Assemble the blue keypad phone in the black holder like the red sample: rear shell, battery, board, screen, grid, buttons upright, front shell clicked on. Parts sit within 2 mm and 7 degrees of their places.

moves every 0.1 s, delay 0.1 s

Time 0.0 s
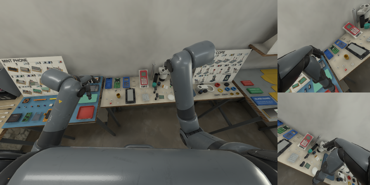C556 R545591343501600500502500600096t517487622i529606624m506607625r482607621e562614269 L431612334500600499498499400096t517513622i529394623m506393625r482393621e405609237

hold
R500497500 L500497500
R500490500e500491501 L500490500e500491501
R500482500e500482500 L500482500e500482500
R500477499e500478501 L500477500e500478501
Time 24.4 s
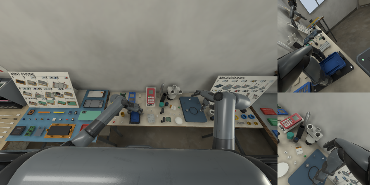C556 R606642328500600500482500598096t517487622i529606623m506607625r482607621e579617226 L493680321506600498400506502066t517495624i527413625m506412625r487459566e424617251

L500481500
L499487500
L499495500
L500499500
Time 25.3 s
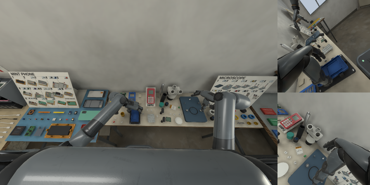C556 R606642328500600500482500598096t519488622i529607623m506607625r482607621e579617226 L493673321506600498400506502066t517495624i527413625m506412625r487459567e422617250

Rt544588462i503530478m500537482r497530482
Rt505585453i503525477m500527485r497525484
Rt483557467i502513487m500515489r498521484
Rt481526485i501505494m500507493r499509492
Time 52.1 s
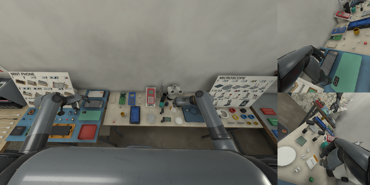C556 R578670335498598521402494517000t517536623i524557624m506544575r487540567e592612238 L397654327500600500442500418066t517495624i527412625m506412625r487459567e401605223

R500493500
R500494500
hold
hold
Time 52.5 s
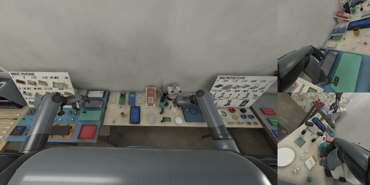C556 R578667335498598521402494517000t517536623i524557624m506544575r487540567e593611237 L397654327500600500442500418066t517495624i527412625m506412625r487459567e401605223

hold
Rt500498500i500502501
Rt499488502i501514503
Rt500475503i503530503
Rt500463501i503534501
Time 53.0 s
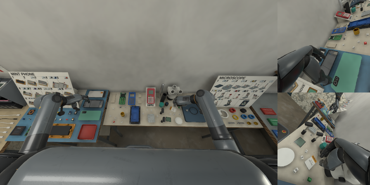C556 R578667335498598521402494517002t517534624i525560626m506544575r487540567e593611237 L397654327500600500442500418066t517495624i527412625m506412625r487459567e401605223

Rt502467498i503529498
Rt501476496i502520496
Rt500485496i501513497
hold
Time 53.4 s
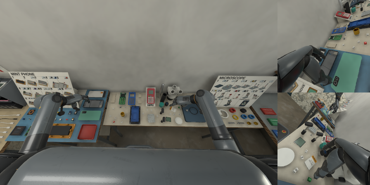C556 R578667335498598521402494517059t518496624i528598626m506544575r487540567e593611237 L397654327500600500442500418066t517495624i527412625m506412625r487459567e401605223

hold
hold
hold
Re516490499
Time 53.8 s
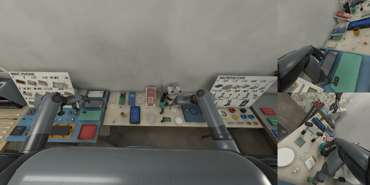C556 R578667335498598521402494517071t517487622i529605624m506544575r487540567e593611237 L397654327500600500442500418066t517495624i527412625m506412625r487459567e401605223

Re531479499
R500500499e535474501
R500500499e533472504
R500500499e531470507
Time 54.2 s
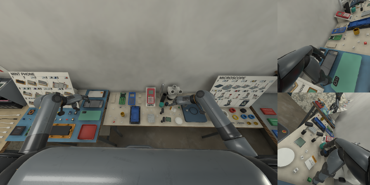C556 R578667335498598521402494517071t517487622i529605624m506544575r487540567e603604238 L397654327500600500442500418066t517495624i527412625m506412625r487459567e401605223

Re528469510
R500500499e524469512
Re520469514
Re517470516
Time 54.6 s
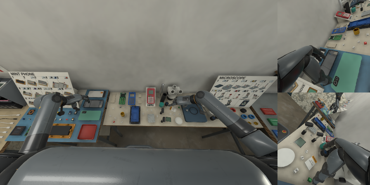C556 R578667335498598521402494517071t517487622i529605624m506544575r487540567e615591241 L397654327500600500442500418066t517495624i527412625m506412625r487459567e401605223

Re515470517
R500501499e511474516
R501500499e506484510
hold
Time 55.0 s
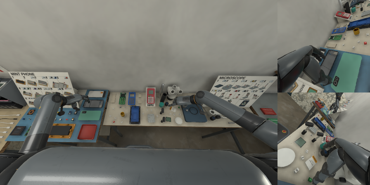C556 R578667335498598521402494517071t517487622i529605624m506544575r487540567e622578248 L397654327500600500442500418066t517495624i527412625m506412625r487459567e401605223

hold
hold
hold
R500500500499505500500t500505501i500496501
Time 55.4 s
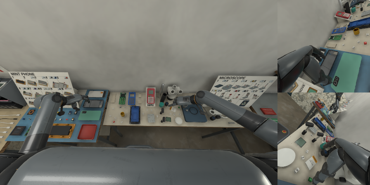C556 R578667335498598521402494517071t517487622i529605624m506544575r487540567e622576249 L397654327500600500442500418066t517495624i527412625m506412625r487459567e401605223

R500501500498510500500t500513502i499490501
R499501500498515500500t500516499i499485500
R499501499498519500500t500515495i499488498
R500502499498523500500t500513489i499489491
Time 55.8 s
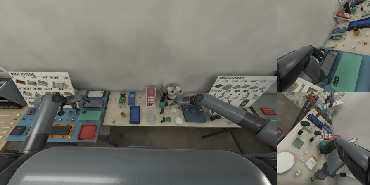C556 R578667335501598518406495534051t517501623i528592625m506544575r487540567e623575248 L397654327500600500442500418066t517495624i527412625m506412625r487459567e401605223

R500502499497525500500t500513486i499488485
R498501500497526501500i499489487
R497501500498526501500t500506499i499495499m500500499r500500499
R498501500499526501500t500499498i500500498m500500499r500499500
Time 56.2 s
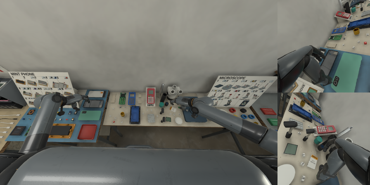C556 R578668334506599513422496563030t517515610i527578611m506544575r487540567e624575243 L397654327500600500442500418066t517495624i527412625m506412625r487459567e401605223

R501501500499526501500t500504498i500498499r500500499
R502501500498527501500t501513494i499488493m500500498r500500498
R501502501498527501500t500499499i500501498m500500501r500501500
R501502501498526501500t500497500i500502499r500500501
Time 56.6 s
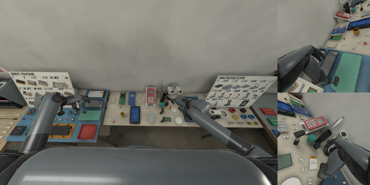C556 R578668334507599508452497588023t517520607i526574610m506544574r487540566e615591230 L397654327500600500442500418066t517495624i527412625m506412625r487459567e401605224

R502502500498526502500
R502502499499527502500
R501502499499527501500t500499500
R501503499499526502500
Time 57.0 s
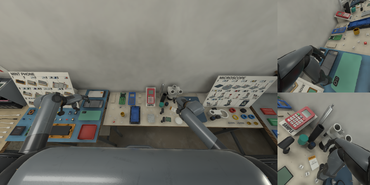C556 R578669334505600503490498600026t517517607i527576609m506544575r487540567e600605223 L397654327500600500442500418066t517495624i527412625m506412625r487459567e401605223

R501505499499526502500
R501509500499526502500
R501513500500526502500
R501519499500522502500
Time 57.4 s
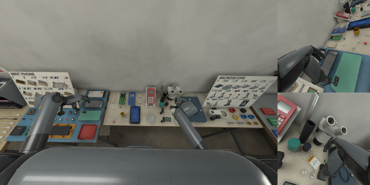C556 R579671333501600500530499595027t517517607i527576609m506544575r487540567e584614221 L397654327500600500442500418066t517495624i527412625m506412625r487459567e401605223

R500524499500516501500
R500521499499509500500
R500515499
R500508500
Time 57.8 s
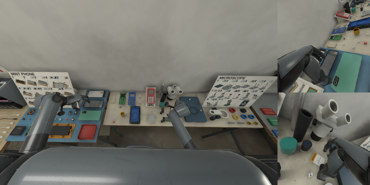C556 R579680333499600500553500585027t517517607i527576609m506544575r487540567e573618223 L397654327500600500442500418066t517495624i527412625m506412625r487459567e402605223

hold
hold
hold
R501501500
R501503501
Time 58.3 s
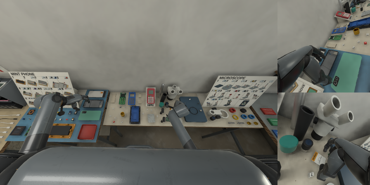C556 R579682333500600500553500585027t517517607i527576609m506544575r487540567e572618223 L397654327500600500442500418066t517495624i527412625m506412625r487459567e402605223

R501504502
R501505502
R501506500
R500506500
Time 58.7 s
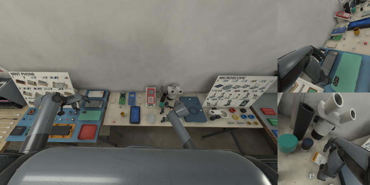C556 R579684334500600500553500585027t517517607i527576609m506544575r487540567e572618224 L397654327500600500442500418066t517495624i527412625m506412625r487459567e401605223

R499506499
R500505499
R500505500
R500505501
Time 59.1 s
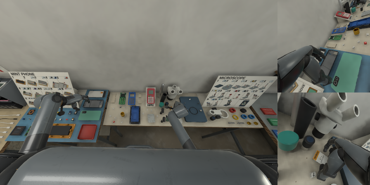C556 R579686333500600500553500585027t517517607i527576609m506544575r487540567e572618225 L397654327500600500442500418066t517495624i527412625m506412625r487459567e401605223

R500506500
R500506500
R500506500
R500499499i500501501
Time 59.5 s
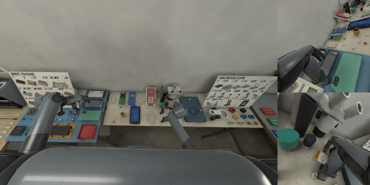C556 R579688334500600500553500585027t517517607i527575608m506544575r487540567e572619226 L397654327500600500442500418066t517495624i527412625m506412625r487459567e402605224

hold
hold
hold
R500500500
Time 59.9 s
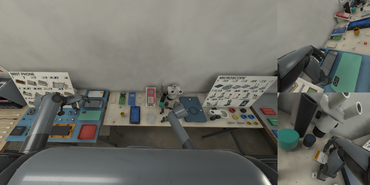C556 R579688333500600500553500585027t517517607i527576609m506544575r487540567e571619225 L397654327500600500442500418066t517495624i527412625m506412625r487459567e401605223

hold
hold
R500499500
Ri500500501
R500499500
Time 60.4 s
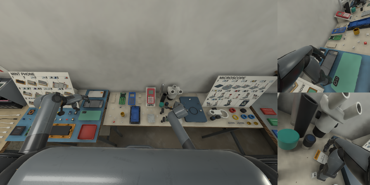C556 R579688334500600500553500585027t517517607i527576609m506544575r487540567e572619225 L397654327500600500442500418066t517495624i527412625m506412625r487459567e401605223

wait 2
Ri500500499
R501500501
R502500502
R503500502
hold
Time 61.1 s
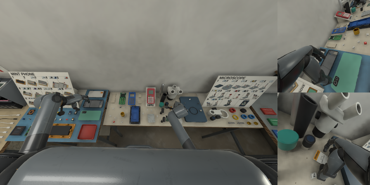C556 R579687334500600500553500585027t517517607i527576609m506544575r487540567e572619225 L397654327500600500442500418066t517495624i527412625m506412625r487459567e401605223

hold
hold
Rt500502500i500498500
Rt500508500i499493500
Rt500512500i499488500
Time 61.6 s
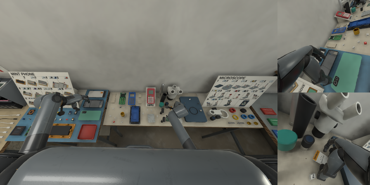C556 R580687334500600500553500585026t517518607i527575609m506544575r487540567e572619226 L397654327500600500442500418066t517495624i527412625m506412625r487459567e401605223

Ri499488500
Rt500502500i500500499
R500501499t502499499i500498498m500500499r500500499
R500502499500500500500t502500498i500498498m500500497r500500497
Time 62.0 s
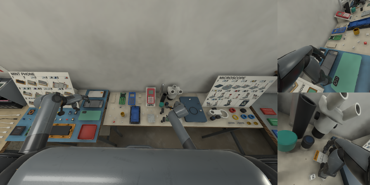C556 R580687334500600500553500585018t516522608i526570609m506544575r487540567e572619226 L397654327500600500442500418066t517495624i527412625m506412625r487459567e402605224

Rt501501499i499495499
R500500500t501503499m500500497r500500497
Rt500504499m500500497r500500497
Rm500500497r500500497
